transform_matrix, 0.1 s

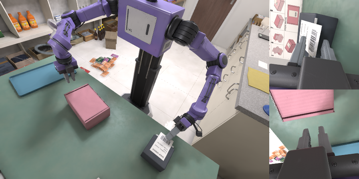R 529 -133 965, 3 0 -100, 99 -13 3, 21. L 392 463 882, 87 -22 -44, -45 -1 -89, 36. Base. Camera 745 414 1502, -58 -34 -74, -62 77 14
right matrix: 0.126 0.991 0.033 0.529 0.992 -0.126 -0.002 -0.133 0.002 0.033 -0.999 0.965; gripper: 0.021
left matrix: -0.194 -0.451 0.871 0.392 -0.975 -0.007 -0.220 0.463 0.105 -0.893 -0.438 0.882; gripper: 0.036
base: 0.000 0.000 0.000

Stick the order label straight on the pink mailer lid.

right matrix: 0.126 0.991 0.032 0.529 0.992 -0.126 -0.002 -0.133 0.002 0.032 -0.999 0.965
left matrix: -0.192 -0.452 0.871 0.392 -0.976 -0.007 -0.219 0.462 0.105 -0.892 -0.439 0.882; gripper: 0.000
